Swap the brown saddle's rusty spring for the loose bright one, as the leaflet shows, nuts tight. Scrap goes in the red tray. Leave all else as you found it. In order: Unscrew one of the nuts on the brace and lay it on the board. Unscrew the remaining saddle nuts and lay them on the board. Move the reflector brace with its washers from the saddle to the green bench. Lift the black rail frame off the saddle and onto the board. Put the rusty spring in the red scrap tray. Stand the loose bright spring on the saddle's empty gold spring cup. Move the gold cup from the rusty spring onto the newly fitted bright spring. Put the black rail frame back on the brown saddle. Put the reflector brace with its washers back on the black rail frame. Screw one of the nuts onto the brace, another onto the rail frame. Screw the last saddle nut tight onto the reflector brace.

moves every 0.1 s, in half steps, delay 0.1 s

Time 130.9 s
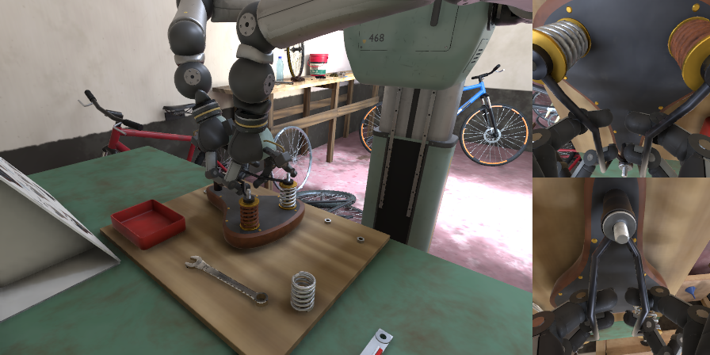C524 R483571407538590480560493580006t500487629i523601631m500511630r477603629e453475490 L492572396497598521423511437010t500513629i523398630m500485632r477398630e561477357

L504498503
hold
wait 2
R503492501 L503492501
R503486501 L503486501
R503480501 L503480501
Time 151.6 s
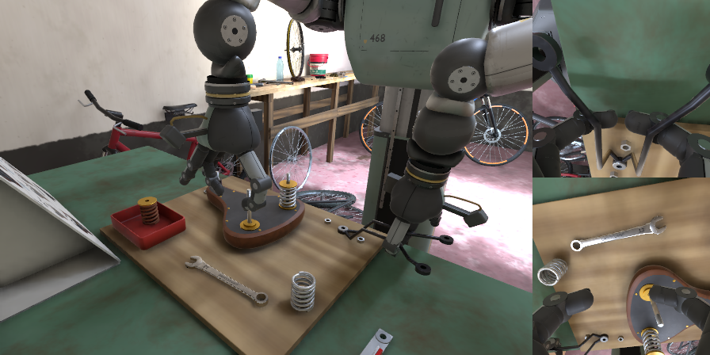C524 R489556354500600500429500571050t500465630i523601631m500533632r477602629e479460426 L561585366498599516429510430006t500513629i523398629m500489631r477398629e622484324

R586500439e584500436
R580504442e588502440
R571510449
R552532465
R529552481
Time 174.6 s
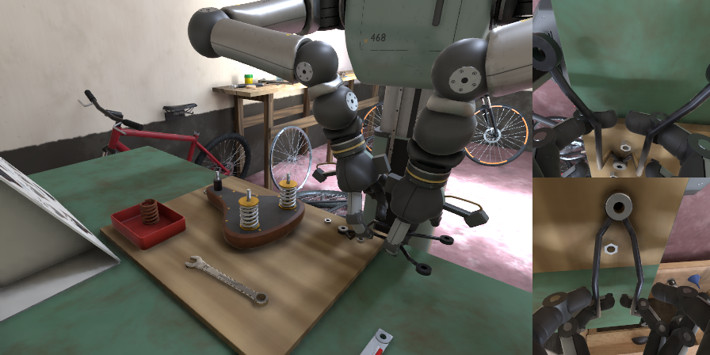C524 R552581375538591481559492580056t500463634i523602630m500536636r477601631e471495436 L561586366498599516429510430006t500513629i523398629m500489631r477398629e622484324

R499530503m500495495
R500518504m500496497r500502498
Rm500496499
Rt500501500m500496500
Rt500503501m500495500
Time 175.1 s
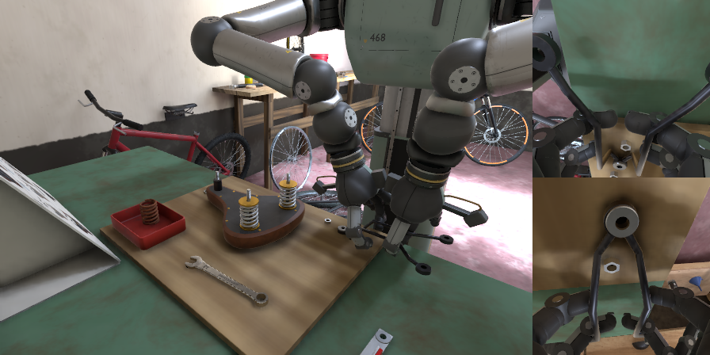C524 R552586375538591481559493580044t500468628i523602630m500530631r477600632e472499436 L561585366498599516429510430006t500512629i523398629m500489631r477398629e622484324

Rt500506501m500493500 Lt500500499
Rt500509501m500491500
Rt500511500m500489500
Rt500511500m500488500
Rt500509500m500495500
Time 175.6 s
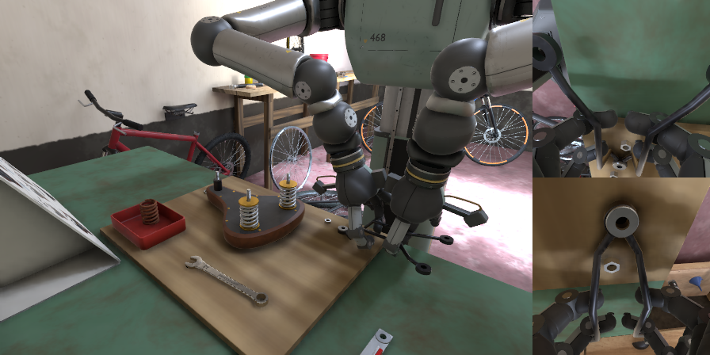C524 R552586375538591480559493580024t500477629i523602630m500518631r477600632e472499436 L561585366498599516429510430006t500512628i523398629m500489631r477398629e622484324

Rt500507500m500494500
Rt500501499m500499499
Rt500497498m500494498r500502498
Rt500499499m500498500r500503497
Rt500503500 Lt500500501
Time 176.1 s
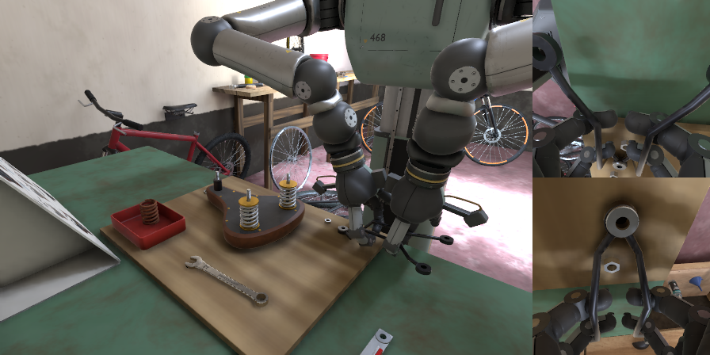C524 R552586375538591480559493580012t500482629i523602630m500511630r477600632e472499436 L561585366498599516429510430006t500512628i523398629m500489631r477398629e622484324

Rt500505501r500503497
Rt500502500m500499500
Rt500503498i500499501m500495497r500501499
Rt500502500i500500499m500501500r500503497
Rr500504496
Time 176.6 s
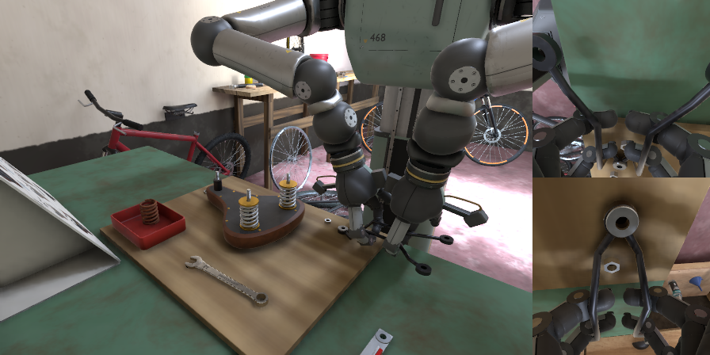C524 R552586375538591480559493580006t500485629i523602630m500508630r477599633e472499436 L561585366498599516429510430006t500513629i523398629m500489631r477398629e622484324

Rm500503501r500504496
Rt500501500i500504496 Lt500500499
Ri500504496
R501496502i500504496 L501496502
R499488503i500504496 L501490502
R499476503i500504496r500504496 L501482502m500499500
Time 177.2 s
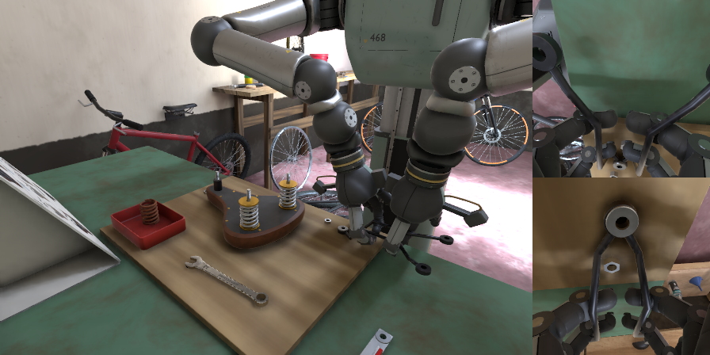C524 R552586375538591480559493580007t500487629i523599632m500511630r477598633e472499436 L561585366498599516429510430006t500513629i523398629m500489631r477398629e622484324

R501466502i500504496 L501470502
R501454502 L501456502
R501440502501500502500e497458490 L504440503t500499500
R503426501502500504500t500501500r500504496 L503428501503500501500m500501500
R500422504502500504500i500504496 L501424502504500503500e520452499
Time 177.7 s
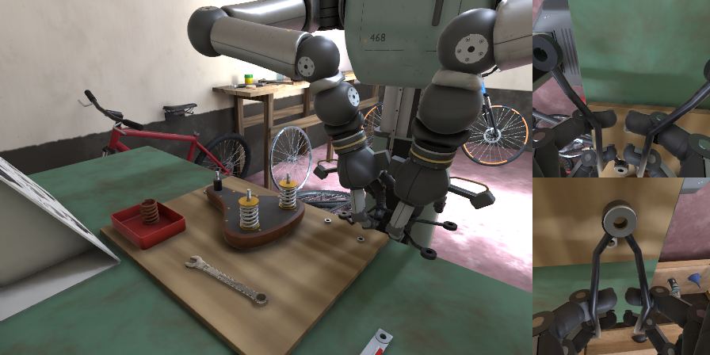C524 R552576375537591480559493580007t500487629i523598633m500511630r477598633e471493435 L561576365498599516429509430007t500513629i523398629m500488631r477398629e624479323

R496424506502500504500 L496424504e511454499
R483436511r500506494 L486436512
R470450515 L470452517500500500500
R452468524i500504496 L452468524
R437482531r500504496 L436480532m500501499
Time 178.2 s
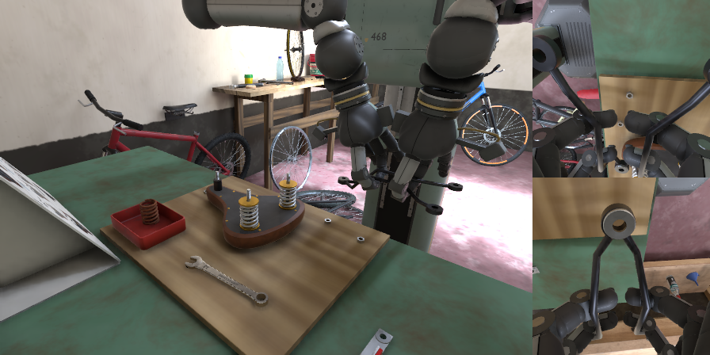C524 R548558376535592481560493580006t500488629i523598633m500511630r477599633e468481437 L558558367496598517429509430006t500512629i523398629m500489631r477398629e624469324

R423492539503500501500 L421490539
R414496543 L414496543t500501500
R412498544500500500500i500504496 L412498544501500502500e409496528
R414498543i500506494 L415498545
R416498542t500500499r500504496e475490580 L414498543
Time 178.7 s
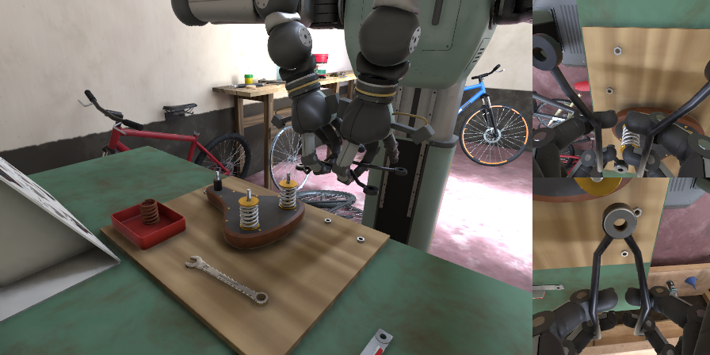C524 R527556386535592482560493580006t500488629i523598633m500511630r477598633e458479456 L537556376496598518429510430006t500513629i523398629m500489630r477398629e601467329

R414498543 L414498543
R414498543i500504496 L413498541
R413498541 L413498541
R413498541r500504496 L414498543
R420498540 L420498540500500500500
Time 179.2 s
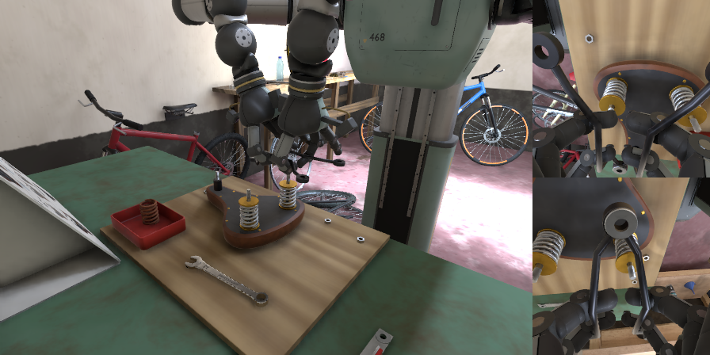C524 R503555397535592482560493580006t500487628i523599633m500511630r477598633e453477479 L512556388496598518429509430006t500513629i523398629m500489630r477398629e578467341

R428498536 L428498536
R441502530i500504496r500506494 L439500530
R461512520t500500501 L458510519
R475520513 L474520511
R487522506r500504496e501500502 L489522505
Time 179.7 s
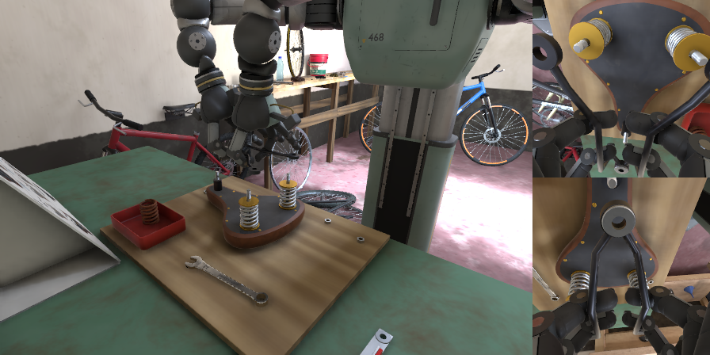C524 R485557406535592481560493580006t500487628i523598633m500511630r477599633e453477491 L494557396496598518429510430006t500513629i523398629m500489630r477398629e563468356

R498518501i500504496 L499518503m500500501
R502508499 L503510501
hold
hold
Ri500504496r500504496 Lt500499500m500500499
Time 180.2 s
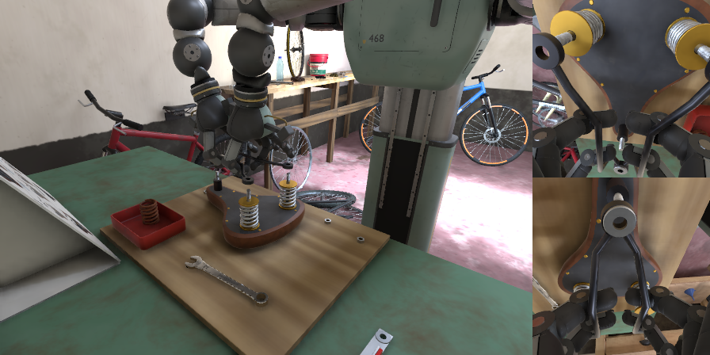C524 R483561407535592482560493580006t500487629i523598633m500511630r477598633e453478492 L492562397496598518429510430007t500513629i523398629m500489631r477398629e561471357

Rt500500499
hold
R504498500 L506498499
R506498499i500504496r500504496
Rt500501500 L506496499
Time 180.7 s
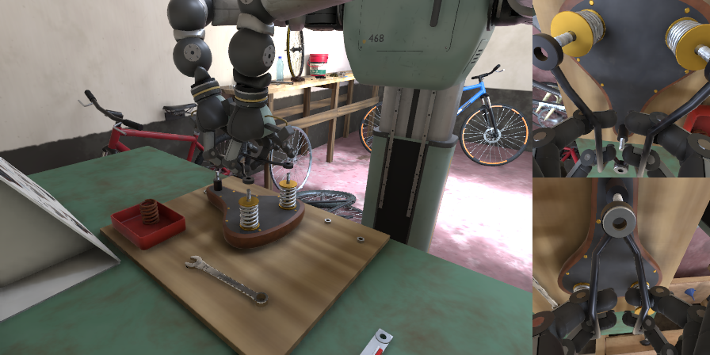C524 R483561407535592482560493580006t500487629i523598633m500511630r477598633e453478492 L492562397496598518429510430006t500512629i523398629m500489631r477398629e561471357

hold
hold
Rr500504496 L503498501
Ri500504496r500506494 L503500501m500501499
R503502501502502499500 L503504501502502499500
R504506500501502497500 L504506500
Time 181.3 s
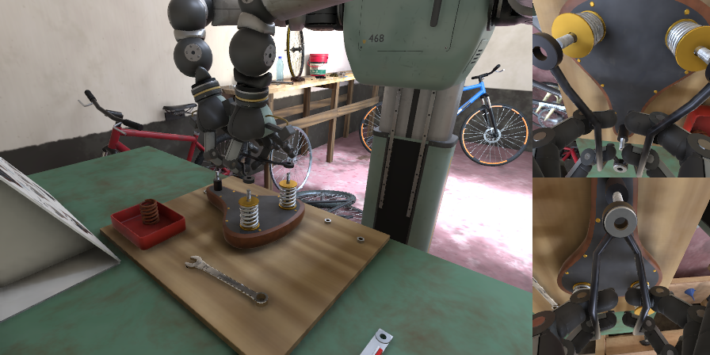C524 R483561407535592482560493580006t500488629i523597634m500511630r477598633e453478492 L492562397496598518429510430006t500512629i523398629m500489631r477398629e561471357

R504506500501502497500r500504496 L504506500501502497500
R503504501t500499500 L504504498
Ri500504497 L503500501
hold
hold
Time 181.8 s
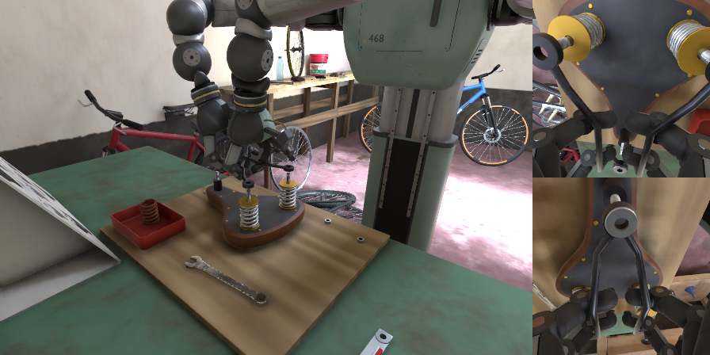C524 R483563407536591482561491579006t500487629i523597634m500511630r477599633e453479491 L492563397498598519428511431006t500512629i523398629m500489630r477398629e561472358

Ri500504496r500504496 Lm500500501
R504500500i500504497 L504500500
R504504500497502499500 L504504500497502499500
R504508500 L504508500
R504510503497500499500r500504496 L503508501m500501499
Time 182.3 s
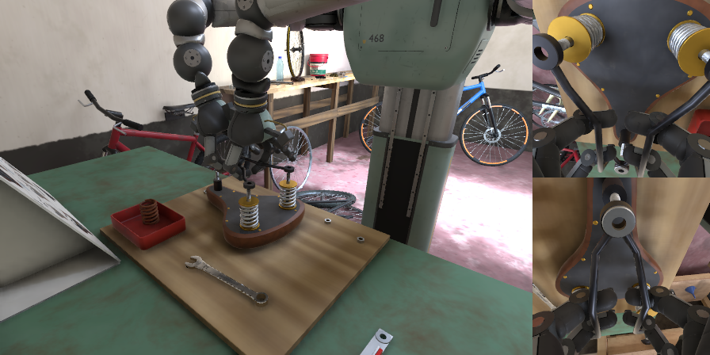C524 R484563407536591481561492579007t500487629i523601631m500511630r477598633e453479492 L492564397498598518428511431006t500512629i523398629m500489631r477398629e560472358

R503510501 L503508501
R502510499t500501499 L503508501t500501500
R504508498 L504510500
R504508500t500501500r500506494 L504510500
R503506501 L504506498
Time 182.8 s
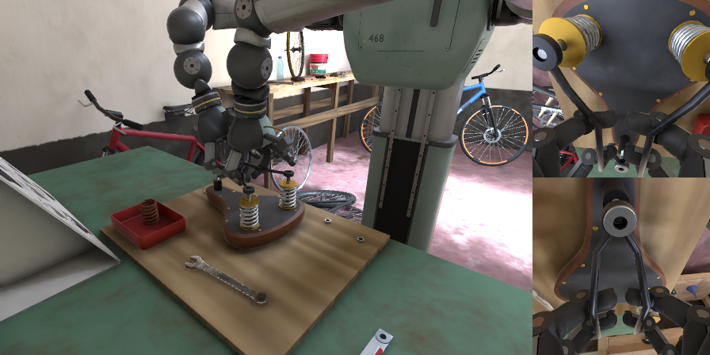C524 R484567407537591480561492579006t500487629i523603629m500511630r477598633e453481492 L492567397498598517428511432006t500513629i523398629m500489631r477398629e560474359

R503502501r500504496
Rr500504496 Lt500499500
hold
Rr500504496
R503500501 L503500501
R503504501 L503504501
R503508501 L503508501m500500499
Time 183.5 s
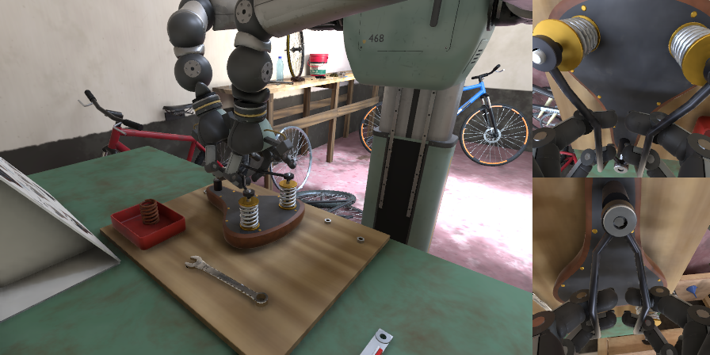C524 R484568407537591480561492579006t500487629i523603629m500511630r477598633e453481492 L492568397498598517428511432006t500512629i523398629m500489631r477398629e560475359

R504512500r500504496 L503512501
R503512501 L503514501
R503510501 L503510501
R503508501 L504506500
Rr500504496 L504502500m500500501
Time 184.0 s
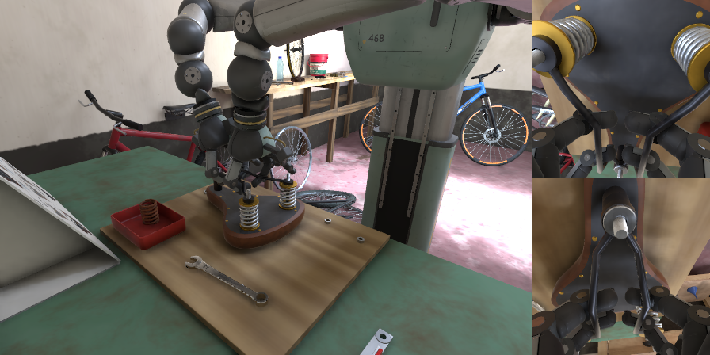C524 R484571407537591480561492579006t500488629i523603629m500511630r477598633e453483491 L492572397498598517428511432006t500512629i523398629m500489630r477398629e559477359

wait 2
Rt500496500m500503500 Lt500504500m500497500
Rt500493500m500507500r500504496 Lt500507500m500493500
Rt500489500m500510500 Lt500511501m500490500
Rt500488500m500511500 Lt500512500m500488500
Rt500487500m500512500 Lt500513500m500488500
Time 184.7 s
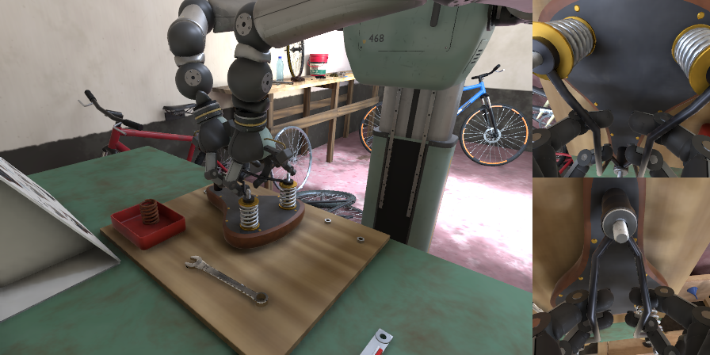C524 R484572407537591480561492579016t500483629i523603629m500516630r477597634e453483491 L492572397498598517428511432016t500517629i523398629m500484631r477398629e559477359

Rt500487500m500512500 Lt500513500m500488500
Rt500487505m500512505r500504496 Lt500513505m500488505
Rm500509505
Rt500494504 Lt500506504
Lm500498501
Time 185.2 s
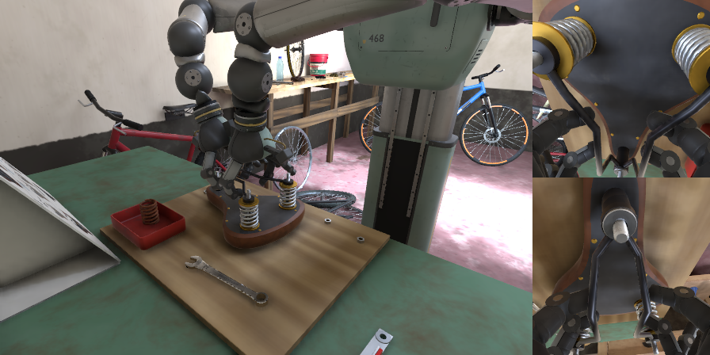C524 R484572407537591480561492579050t500466632i523603629m500533634r477597634e453483491 L492572397498598517428511432050t500534632i523398629m500467634r477398629e559477359

R503492501 L503492501
R503476501r500504497 L503476501
R503460501 L504454500e501466502
R501450502 L506436499498502501500e503456501
R494452510t500504495m500497496r500504496 L510436488498506501500t500496495m500503496
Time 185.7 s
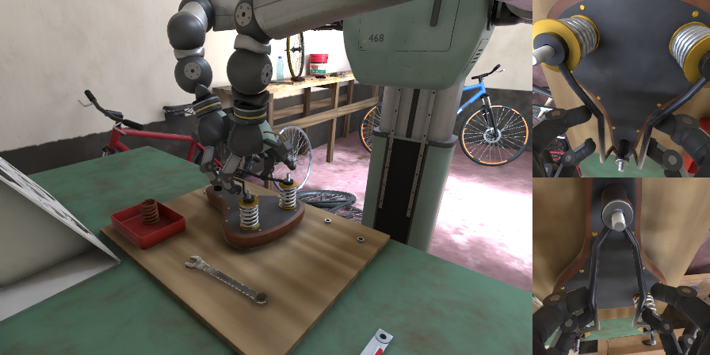C524 R484567407537591480561492579055t500463634i523603629m500535635r477598633e453481492 L492567397498598517428511432055t500537634i523398629m500465635r477398629e560474359

R479468526500498500500t500507495m500494495 L521460470498516501500t500499499m500506495
R466480530t500510496m500491496r500503497 L528478444496528504500m500509496
R468492530499498498500t500509498m500490498 L539494422494540505500m500510498
R479496521m500490499 L546498408494546505500t500501501m500510500
R492496511t500505500m500495500 L548498404493550504500t500499499m500501499
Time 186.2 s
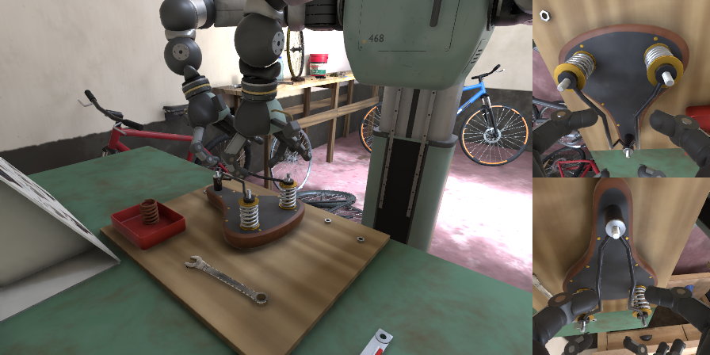C524 R477560413538590480560493580038t500471629i523603629m500527631r477599633e454478499 L498558385499599514415507447045t500536632i523398629m500473631r477398629e566465352

Rt500506501m500495500 L549498406493550504500t500495496i500503502m500504498r500503502
Rt500503500m500496500 L550498403493552504500t500497497i500499500m500502500r500500499
Rt500502500m500497500 L549498402493552504500t500494498i500499500m500504501r500499499
Rt500503500 L548498404493550504500t500493499m500504501
Rt500500499i500499501m500497499r500503497 L549500406492550502500t500490499
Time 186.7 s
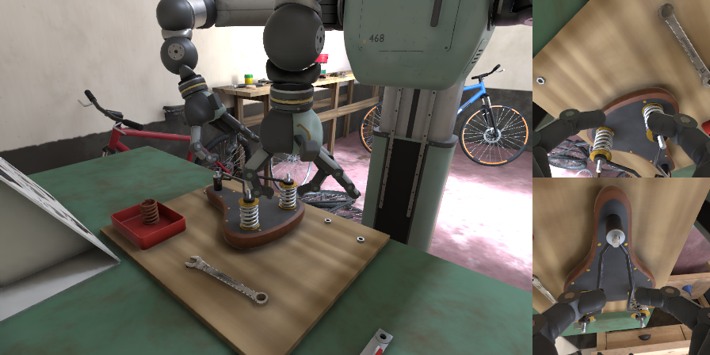C524 R476560414538590480560493580024t500477629i523603629m500519631r477599632e454478501 L511558359501600508400502493036t500533629i523397629m500479630r477399630e579458343

Rt500499500i500499500m500499500 L548498404492550502500t500494500e533474486
Rt500500499i500499500 L548498404494550501500t500495500e530474489
Rt500502500i500501500m500501500r500502498 L550498403494552501500t500497500e530480489
L547500407493550499500t500496500e530502483
L548500404493550499500t500498500e531516478
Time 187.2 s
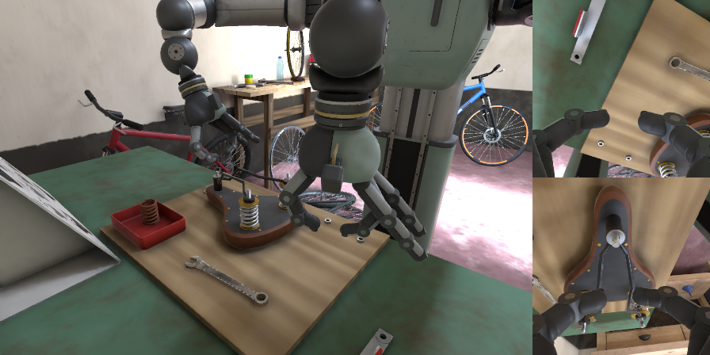C524 R476560414538590480560493580022t500478629i523601629m500518630r477598633e454478501 L524558333503600502408502539025t500524629i523399631m500482631r477397628e589451338

Rr500503498 L543512416495544498500t500498498i500499499m500504498r500502502e527530478
L532534435496534500500t500499500m500501500r500500501e514546479
Rr500504496 L521558461497522499500t500499499e500550487
Rr500504496 L511580481497512499500t500498500i500498498m500498501e486556494
Rr500503497 L504582496t500498500e488562495
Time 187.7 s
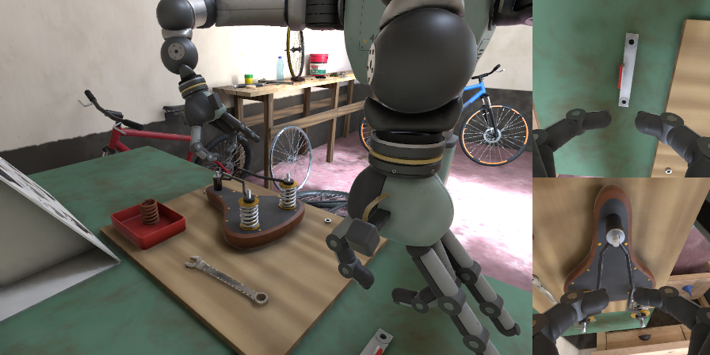C524 R476560414538590480560493580021t500480629i523603629m500518630r477599632e454478501 L533565313504600497428505569020t500522629i523399631m500483630r477397629e596460332

L503564501e491558496
L502538499i500497497
R504498500
L504502503
hold
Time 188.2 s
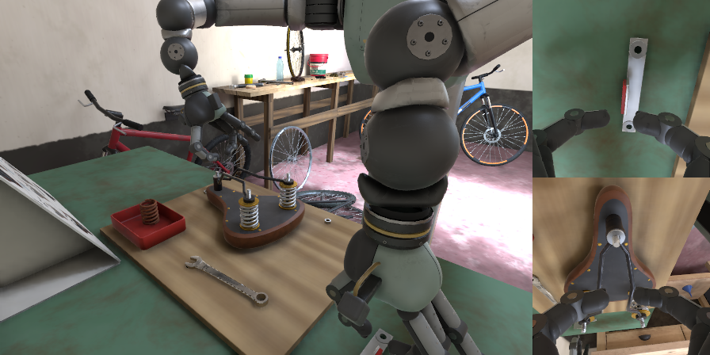C524 R476560414538590480560493580021t500480629i523603629m500518630r477602629e454478501 L534580312504600496429506570020t500520629i523400631m500482631r477399630e594470331

hold
hold
L503508501
L503520501
L503534501500498500500
L502540499
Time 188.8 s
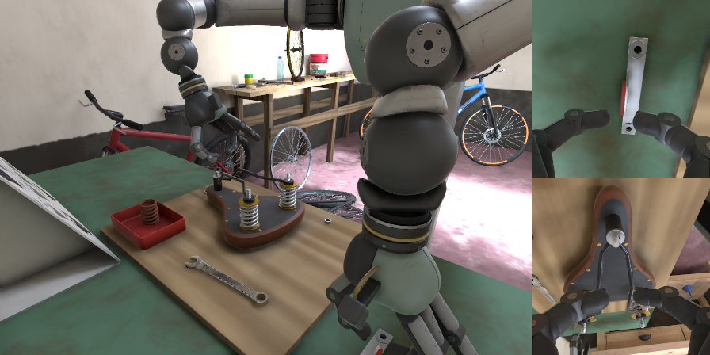C524 R476560414538590480560493580021t500480629i523603629m500518630r477602629e454478501 L534582312504600496429506570020t500520629i523400631m500482631r477399630e593472331

L503536501
L503526501t500499500i500498498m500502500
L503510501501498502500t500495500m500505500
L503502501501496502500
Lm500505500
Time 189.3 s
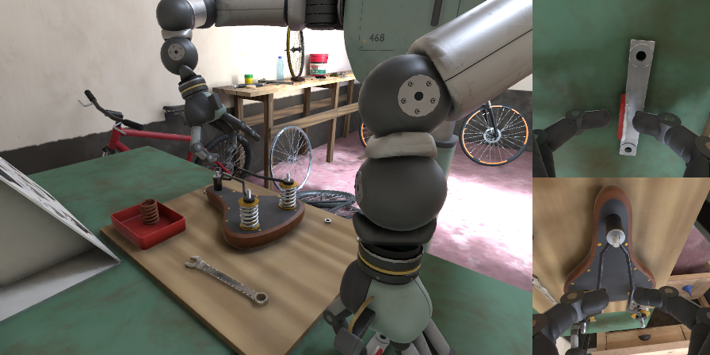C524 R476560414538590480560493580021t500480629i523603629m500518630r477602629e454478501 L534590312504600496428506569018t500519629i523400632m500483631r477399630e592477332

Lt500496500m500505500
L503498501m500505500
Lt500497500m500505500
L503498501500502500500t500496500m500505500
Lt500501500m500502500
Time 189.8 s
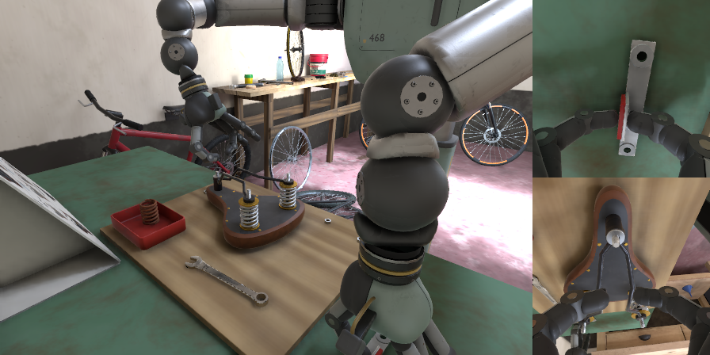C524 R476560414538590480560493580021t500480629i523603629m500518630r477602629e454478501 L534590312504600496427505568006t500514629i523400632m500491631r477399630e592477332

Lt500498498i500498498m500505497r500500499
L504498500500502500500t500494496i500501501m500510493r500503502
L503494501t500491494i500504503m500514490r500506505
L503488501i500506505r500506505
L503480501t500491495i500507505m500514492r500505504
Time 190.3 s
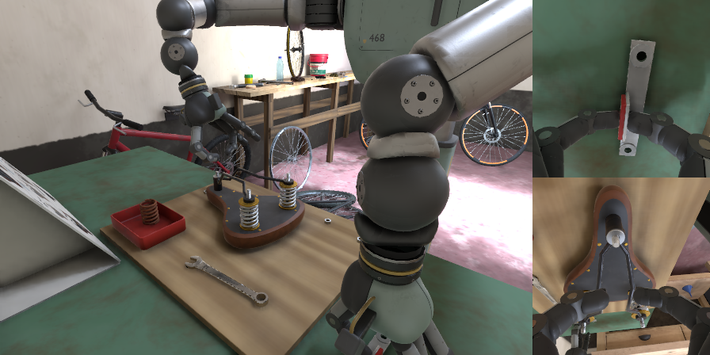C524 R476560414538590480560493580021t500480629i523603629m500518630r477602629e454478501 L534590312504600496428505570002t500513628i523402633m500493630r477404635e592477332

L503478501i500507505r500504503
L503478501
L503480501i500505503m500514491r500503502
hold
Li500504502
